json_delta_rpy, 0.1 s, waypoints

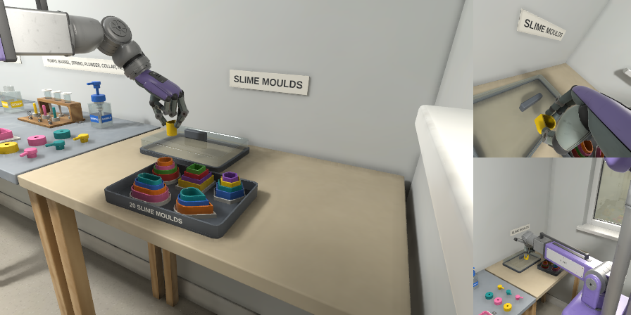R 678 -191 101, 13 5 -99, 35 -94 -1, 21, tips 15 30 121, 24 65 123, 7 66 123, -8 28 68, -16 31 59. Base. Camera 132 -684 293, 82 44 -37, 49 -87 3

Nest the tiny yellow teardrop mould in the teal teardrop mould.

{"arm": {"position": {"x": -67.2, "y": -73.3, "z": -0.7}, "rotation": {"roll": -0.4, "pitch": 0.6, "yaw": -34.7}, "grip": 0.07, "thumb": {"thumb_x": 1.3, "thumb_y": 6.8, "thumb_z": -1.7}, "index": {"index_x": -1.1, "index_y": -3.3, "index_z": -0.5}, "middle": {"middle_x": -0.1, "middle_y": -3.2, "middle_z": -1.0}, "ring": {"ring_x": -0.2, "ring_y": -0.1, "ring_z": -1.6}, "little": {"little_x": 0.3, "little_y": 0.1, "little_z": 1.4}}, "base": {"forward": 0.1, "left": 0.9, "turn_left": 0.0}}
